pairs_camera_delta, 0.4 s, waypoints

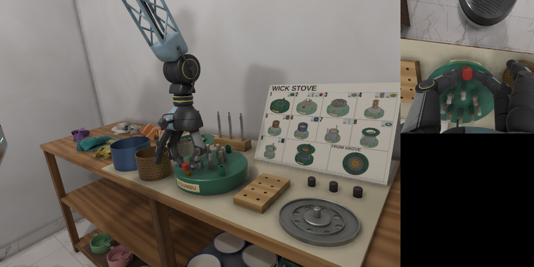R -43 87 805, 3 97 23, -78 -11 61, 21, tips 0 -24 175, 30 94 176, 0 21 177, -30 95 176. Camera 419, -12 -95 -28

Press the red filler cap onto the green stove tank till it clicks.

position x=+3 y=+4 z=-1 rotation rx=-0.3 ry=+0.0 rz=+0.2 grip=-15 thumb thumb_x=+0 thumb_y=+14 thumb_z=-5 index index_x=+0 index_y=+1 index_z=+0 middle middle_x=+0 middle_y=-23 middle_z=-9 ring ring_x=+0 ring_y=+0 ring_z=+0
